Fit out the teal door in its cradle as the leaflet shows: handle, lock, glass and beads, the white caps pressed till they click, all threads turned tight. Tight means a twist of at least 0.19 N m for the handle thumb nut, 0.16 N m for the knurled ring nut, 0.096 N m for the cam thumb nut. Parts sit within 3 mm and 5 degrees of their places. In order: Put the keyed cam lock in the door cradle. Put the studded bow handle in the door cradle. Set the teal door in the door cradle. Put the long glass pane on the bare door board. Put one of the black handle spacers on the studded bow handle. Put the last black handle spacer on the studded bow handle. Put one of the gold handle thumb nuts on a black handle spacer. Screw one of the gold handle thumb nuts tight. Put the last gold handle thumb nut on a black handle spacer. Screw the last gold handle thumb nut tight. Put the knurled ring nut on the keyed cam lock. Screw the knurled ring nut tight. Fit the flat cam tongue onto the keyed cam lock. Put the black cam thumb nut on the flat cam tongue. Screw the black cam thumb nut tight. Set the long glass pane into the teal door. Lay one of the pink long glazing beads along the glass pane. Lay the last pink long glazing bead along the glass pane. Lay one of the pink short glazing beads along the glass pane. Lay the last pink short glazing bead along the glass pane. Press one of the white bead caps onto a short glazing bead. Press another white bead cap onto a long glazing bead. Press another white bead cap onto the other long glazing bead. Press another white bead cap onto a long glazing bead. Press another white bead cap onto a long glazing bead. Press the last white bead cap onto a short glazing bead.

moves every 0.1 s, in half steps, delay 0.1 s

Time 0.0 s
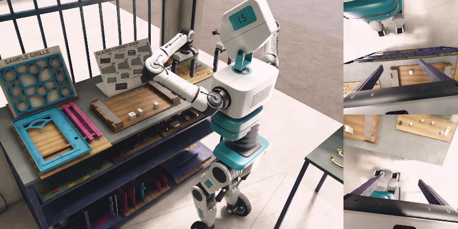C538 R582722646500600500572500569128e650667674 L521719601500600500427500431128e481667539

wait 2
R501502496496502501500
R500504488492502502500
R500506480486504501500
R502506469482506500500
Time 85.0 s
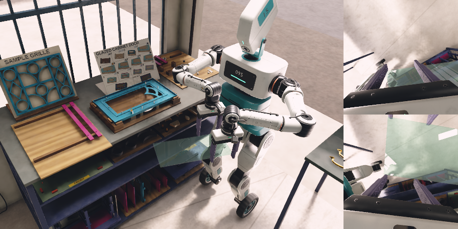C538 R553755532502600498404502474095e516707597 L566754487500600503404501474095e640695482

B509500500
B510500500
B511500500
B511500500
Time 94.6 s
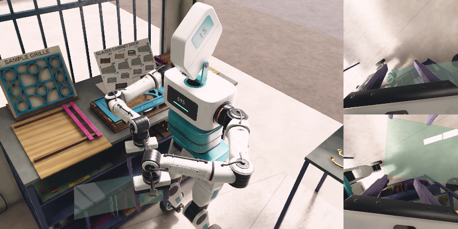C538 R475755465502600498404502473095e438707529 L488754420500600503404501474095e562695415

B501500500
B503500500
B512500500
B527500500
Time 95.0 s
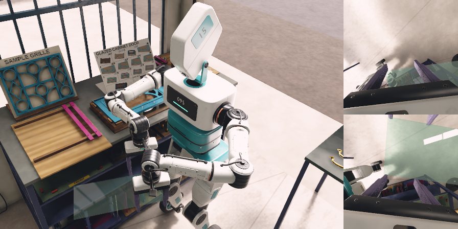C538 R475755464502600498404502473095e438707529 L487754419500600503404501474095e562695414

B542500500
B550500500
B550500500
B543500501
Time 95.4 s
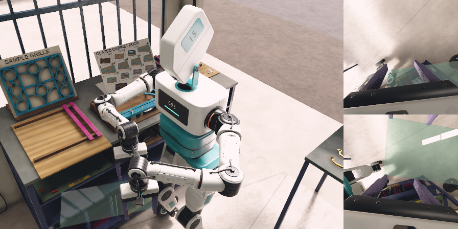C538 R462756454502600498404502473095e426707518 L475754409500600503404501474095e550695404

B530500501
B513500500
hold
B498500500
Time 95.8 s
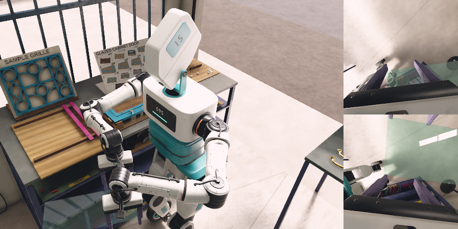C538 R451756444503600498404502473095e415707509 L464755399501600503404502473095e539695395

B500500500
B503500500
B504500500
B505500500
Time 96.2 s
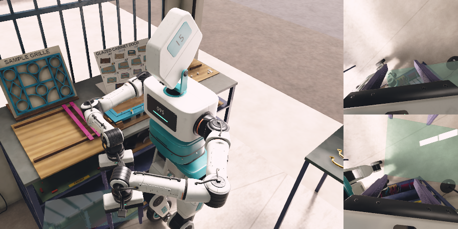C538 R452756444502600498404502473095e415707509 L465754399500600503404501473095e539695395

B505500500
B506500500
B506500500
B506500500
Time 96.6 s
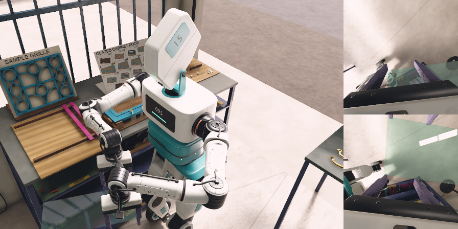C538 R450755443502600498404502473095e414707508 L463754398500600503404501473095e538695394

B507500500
B508500500
B508500500
B509500500
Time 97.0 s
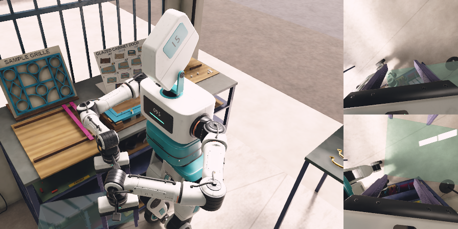C538 R448755441502600498404502473095e411707506 L461754396500600503404501473095e535695392

B509500500
B509500500
B510500500
B510500500
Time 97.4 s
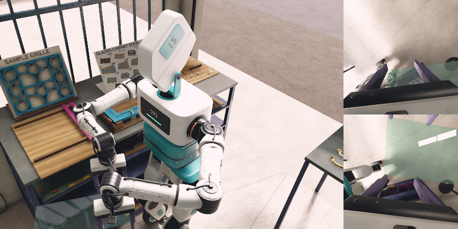C538 R445756439502600498404502473095e408707503 L458754394500600503404501473095e532695389

B510500500
B511500500
B511500500
B511500500
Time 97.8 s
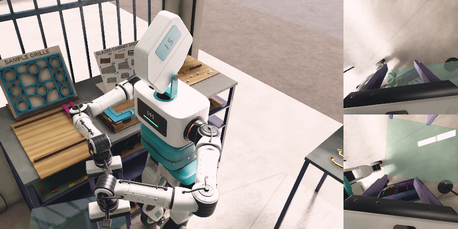C538 R442755436502600498404502473095e405707500 L454754391500600503404501473095e529695386

B511500500
B511500500
B511500500
B510500500
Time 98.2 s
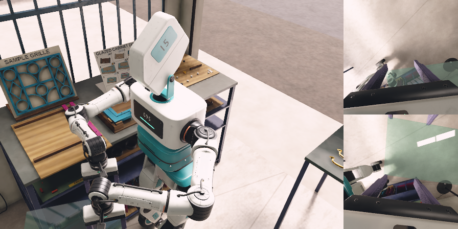C538 R438755432502600498404502473095e401707497 L451754387500600503404501473095e525695383

B510500500
B510500500
B510500500
B510500500
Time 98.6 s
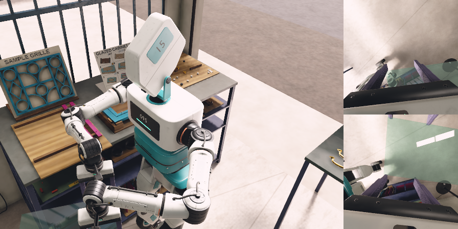C538 R435755429502600498404502473095e398707494 L447754384500600503404501473095e522695380

B510500500
B509500500
B508500500
B508500500
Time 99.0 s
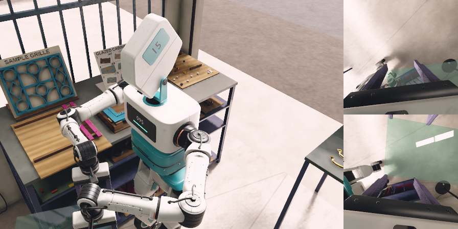C538 R431756427502600498404502473095e395707491 L444754382500600503404501473095e519695377

B508500500
B507500500
B506500500
B506500500
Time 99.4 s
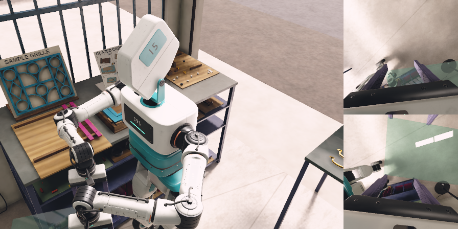C538 R429756424502600498404502473095e392707489 L441754379501600503404501473095e516695375

B505500500
B504500500
B504500500
B503500500
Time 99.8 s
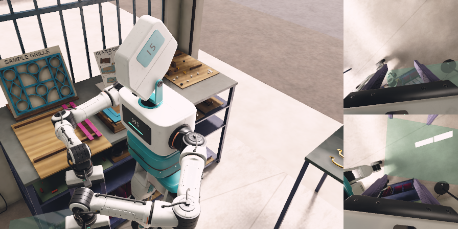C538 R427756423502600498404502473095e390707488 L440754378501600503404501473095e514695373

B502500500
B502500500
hold
B500500497
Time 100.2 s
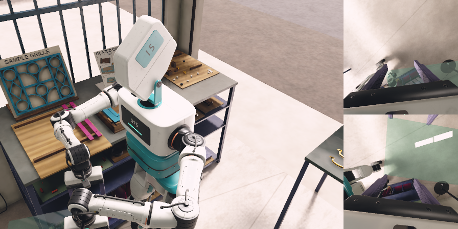C538 R426755422502600498404502473095e389707487 L439754377500600503404501473095e513695373

B500500487
B500500474
R509490472 L485498540 B500500460
R507490472 B500500448
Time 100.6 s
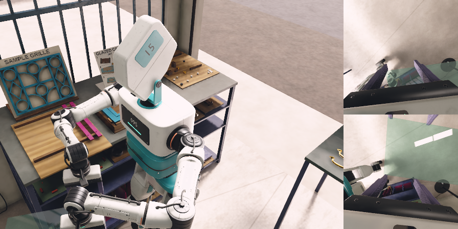C538 R423755425502600498403502477095e389707491 L434754379500600503403501477095e508695372

L488498541 B500500439
R507490472486498501500 B500500433
B500500428
L496498542 B500500427
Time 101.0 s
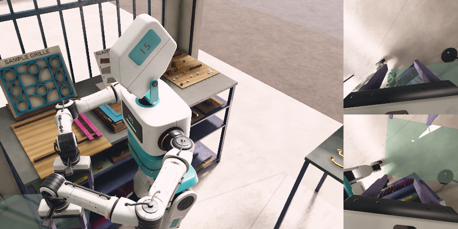C538 R410755439502600498400502495095e388707510 L413754392501600503400501495095e484695372

B500500428
B500500433
B500500439
B500500449
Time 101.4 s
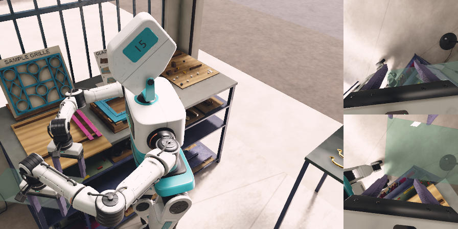C538 R398756459502600498401502517095e392707533 L391754413502600502401502517095e456695377

B500500460
L509498537 B500500473
R495490466 L511498536 B500500487
R495490466 L513498534
